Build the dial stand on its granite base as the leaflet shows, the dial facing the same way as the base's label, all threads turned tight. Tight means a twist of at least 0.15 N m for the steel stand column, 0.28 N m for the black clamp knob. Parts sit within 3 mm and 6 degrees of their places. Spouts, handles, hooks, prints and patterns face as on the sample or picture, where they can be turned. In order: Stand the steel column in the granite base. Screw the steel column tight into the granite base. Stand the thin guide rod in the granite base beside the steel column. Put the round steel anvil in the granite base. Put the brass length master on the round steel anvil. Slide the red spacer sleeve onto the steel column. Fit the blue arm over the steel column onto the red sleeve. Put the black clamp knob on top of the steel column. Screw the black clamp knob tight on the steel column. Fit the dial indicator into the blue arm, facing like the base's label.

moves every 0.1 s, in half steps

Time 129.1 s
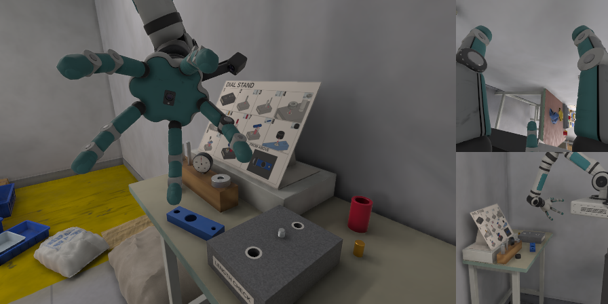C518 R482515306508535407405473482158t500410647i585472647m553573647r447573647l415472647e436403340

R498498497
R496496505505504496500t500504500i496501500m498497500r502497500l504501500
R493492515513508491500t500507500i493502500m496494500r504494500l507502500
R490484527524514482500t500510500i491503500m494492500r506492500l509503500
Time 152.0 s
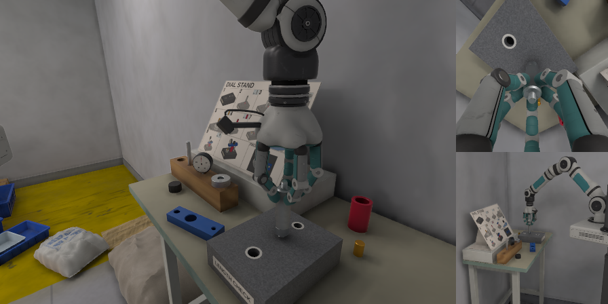C518 R522550338501600500591500543022t500482646i518495647m511516647r489516646l482494647e438432319

R495500504503602500500t500504498r506495496
R495500504500602500500
R496500505500602500500
R496500505501602502500
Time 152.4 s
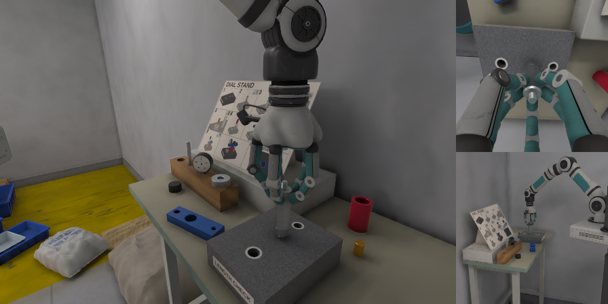C518 R522550338500600500597500476023t500482646i518495647m511516647r488516646l482495647e438433319

R498500504503602500500
R498500504500602500500
R500500503500602500500
R500500503500602500500
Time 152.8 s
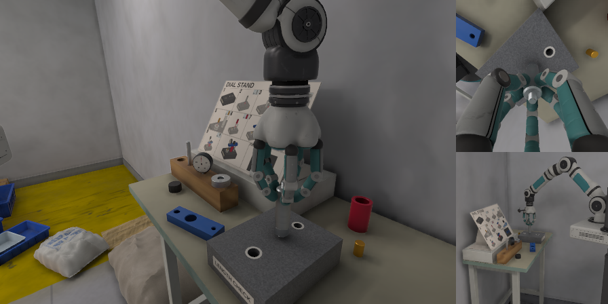C518 R522550338500600500552500415023t500482646i518495647m511517647r489517646l482495646e438433319

R500498503502602499500
R501500502502602499500
R501500502500602500500
R500498500501602502500
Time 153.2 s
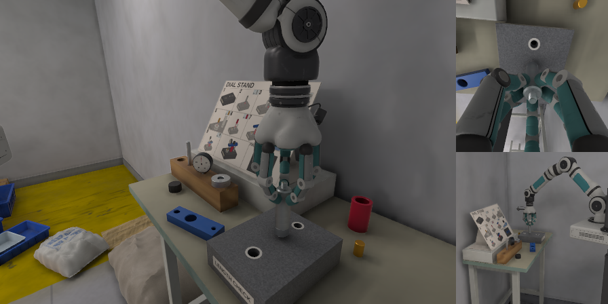C518 R523550338500600500468500405023t500482646i518495647m511517647r489517646l482495646e438433319

R500500500502602499500
R500502500500596500500t500502499i495502498m499494498r503497498l503500499
R499502498500584500500t500501500i499500500m500499500r500499500l501500500
R499502498500562500500t500499500i501500500m500501500r499500500l499500500
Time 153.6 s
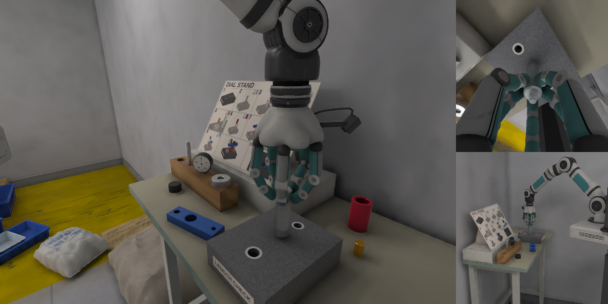C518 R523550338500600500414500449023t500482646i518495647m512517647r489517646l482495647e438433319

R499502498500530500500m500501500r499501500
Rt500499500m500501500l499499500
Rt500498500i501500500m501501500r499501500l499499500
Rt500496500i504499500m502503500r498503500l496498500
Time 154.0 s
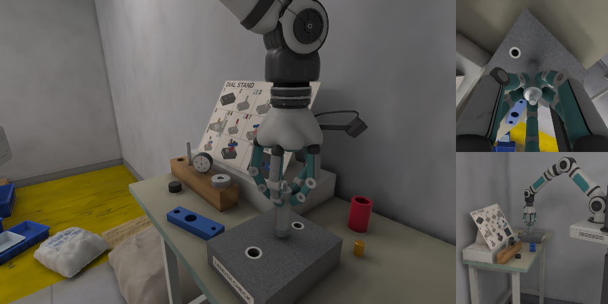C518 R523550338500600500408500461027t500480646i520494647m512519648r487518646l480494647e439433319

hold
hold
Rt500499500i502499499m501500499r499500500
R497498500t500499500i500499499r500499500
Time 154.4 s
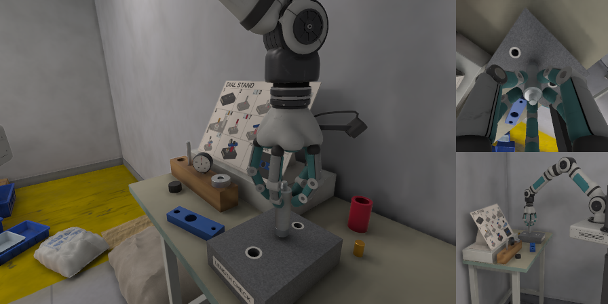C518 R523550338500600500408500461033t500477646i523493647m514521647r486520646l477493647e439433319

hold
Rm500499500
hold
R499498498500498500500
R499498498500472500500
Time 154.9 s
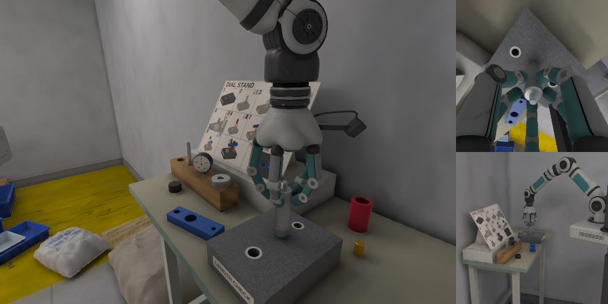C518 R523550339500600500409500458032t500476646i523493646m514520647r486520646l477493647e438433319

R497498500502442499500
R497498500502420499500
R496498498500406500500
R496498498500398500500
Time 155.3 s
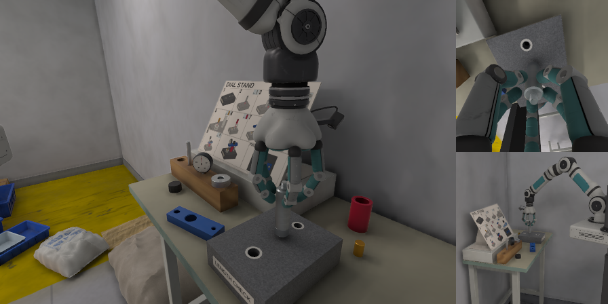C518 R522550339500600500452500412032t500476646i523493646m514520647r486520646l477493647e438433319

R497498500500398500500
R499498498500398500500
R498500497500398500500
R498500497500398500500
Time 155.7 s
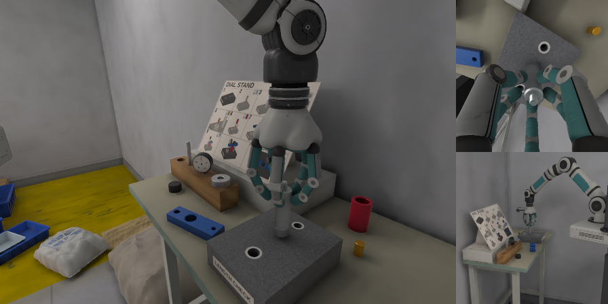C518 R522551339500600500528500404032t500476646i523493646m514520647r486520646l477493647e438433319

R498498497500398500500
R498498497500398500500
R498498497500398500500
R499498498500398500500
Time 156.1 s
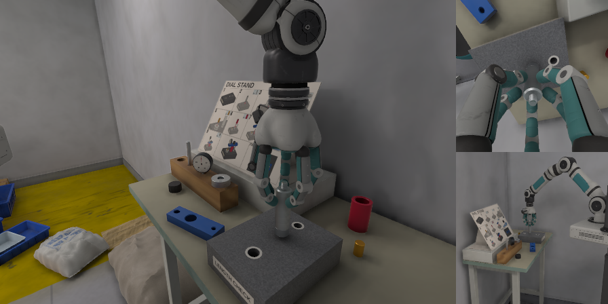C518 R522551338500600500587500451032t500476646i523493646m514520647r486520646l477493647e438433319

R499498498502398499500
R499500498502398499500
R499498498500398500500
R499498498500398500500
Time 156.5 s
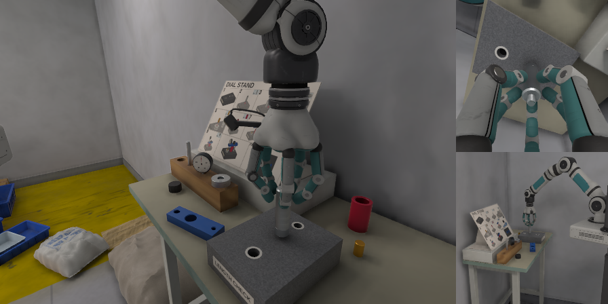C518 R522551339500600501596500526032t500476646i523493646m514520647r486520646l477493647e438433319

R499498498500398500500
R498500497499398498500
R497500500499398498500
R497498500500398500500
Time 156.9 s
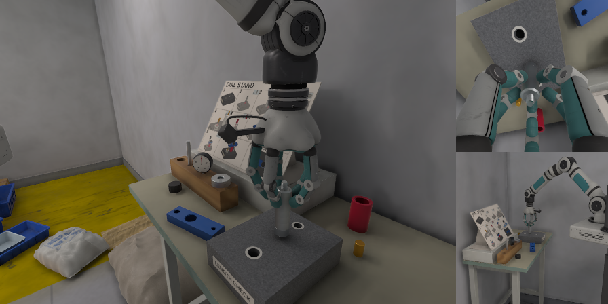C518 R522551339500600500550500587032t500476646i523493646m514520647r486520646l477493647e438433319

R499498498500398500500
R498498497500400500500
R498498497500400500500
R499498498500398500500
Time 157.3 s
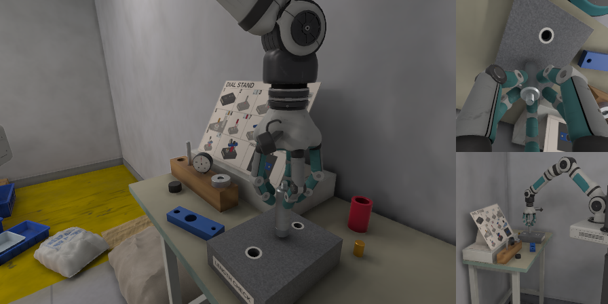C518 R522551338500600500485500599032t500476646i523493646m514520647r486520646l477493647e438433319

R499498498502398499500
R499498498502398499500
R499498498499398498500
R499500498499398498500
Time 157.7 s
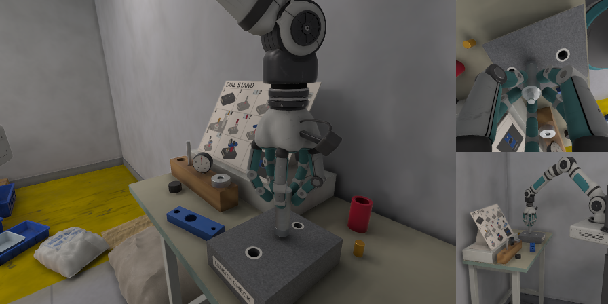C518 R522551339500600500415500552032t500476646i523493646m514520647r486520646l477493647e438433319

R499500498500402500500t500502500i498501500m498497500r501498500l503501500
R498498497500414500500t500505500i496501500m497496500r502497500l505501500
R498498497500446500500m497496500r503497500l505501500
R499498498500506500500t500502500i496501500m497495500r503496500l505501500
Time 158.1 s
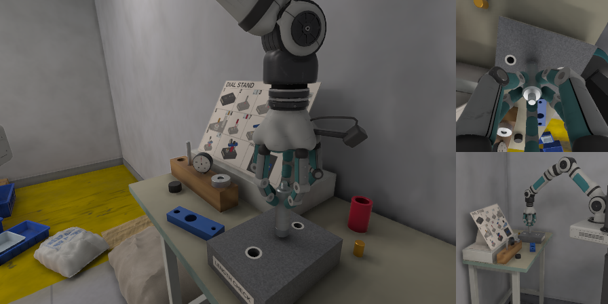C518 R522551338500600500400500505025t500479647i521493647m512516647r488517646l481494647e438433319

R497498500500558500500t500499500i500499500m497495500r503496500l505502500
R497498500500588500500m500499499r503496500l501500499
R497500500500600500500i501500499r503496500
R499500498500602500500t500503499i497502499m496497498r501499499l505501498
